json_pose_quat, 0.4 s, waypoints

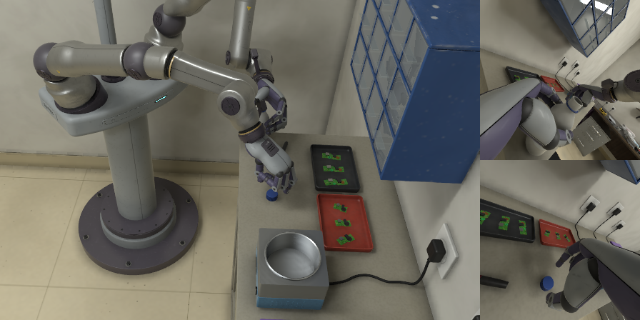R 752 -3 54, 0 0 -100, 98 20 0, 30, tips 17 16 136, 26 87 138, 5 37 99, -11 31 88. L 580 106 95, 31 -92 -22, -95 -32 1, 46, tips 17 -20 137, 25 -81 138, 6 -84 138, -15 -84 134. Camera 1283 -655 952, -51 50 -70, 67 74 5
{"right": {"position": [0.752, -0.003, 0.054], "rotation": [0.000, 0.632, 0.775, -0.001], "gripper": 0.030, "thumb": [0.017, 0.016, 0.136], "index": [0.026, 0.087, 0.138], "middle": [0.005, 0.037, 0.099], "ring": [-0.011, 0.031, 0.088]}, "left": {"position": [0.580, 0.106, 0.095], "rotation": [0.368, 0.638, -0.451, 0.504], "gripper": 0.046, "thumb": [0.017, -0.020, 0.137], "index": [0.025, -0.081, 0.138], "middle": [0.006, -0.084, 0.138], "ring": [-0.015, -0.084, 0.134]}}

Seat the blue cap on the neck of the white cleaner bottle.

{"right": {"gripper": 0.029, "thumb": [0.017, 0.015, 0.136]}, "left": {"position": [0.580, 0.106, 0.096], "rotation": [0.368, 0.639, -0.451, 0.503], "gripper": 0.031, "thumb": [0.019, -0.048, 0.130], "index": [0.023, -0.062, 0.133], "middle": [0.005, -0.078, 0.136], "ring": [-0.015, -0.080, 0.133]}}
